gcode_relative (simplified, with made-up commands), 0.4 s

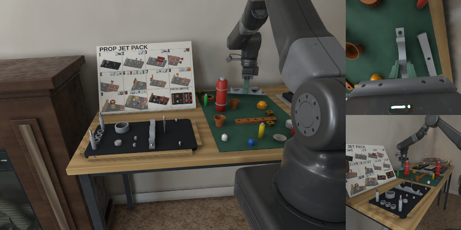R 712 -135 838, 0 0 -100, 93 -38 0, 17. Camera -235 312 1229, 89 -9 -45, -13 -99 -4

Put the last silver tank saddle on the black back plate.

G91 G1 X-21.2 Y28.9 Z77.6 A0.0 B-0.2 C-8.9 S0.3
